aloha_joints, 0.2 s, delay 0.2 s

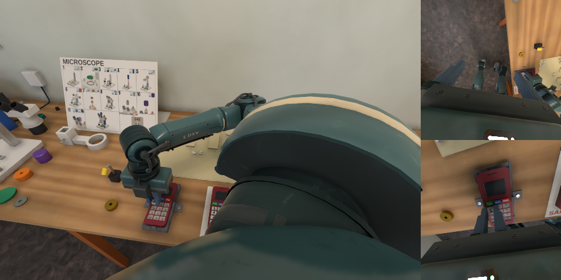R joints 50 55 -65 128 -112 92 131, 341 -188 829, 2 8 -100, -90 -43 -5, 13. L joints 121 24 -98 83 -63 98 -122, 471 96 1120, 0 0 -100, 0 -100 0, 110. Torso joints 352. Base. Head -57 43. Camera 74 -70 1286, 40 -61 -68, -84 -55 0
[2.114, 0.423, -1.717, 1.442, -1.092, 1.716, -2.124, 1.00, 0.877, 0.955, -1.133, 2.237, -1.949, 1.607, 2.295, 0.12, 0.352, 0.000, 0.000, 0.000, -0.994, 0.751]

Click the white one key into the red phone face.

[2.113, 0.423, -1.718, 1.440, -1.092, 1.716, -2.125, 1.00, 0.881, 0.937, -1.150, 2.230, -1.968, 1.634, 2.306, 0.08, 0.352, 0.000, 0.000, 0.000, -0.992, 0.750]
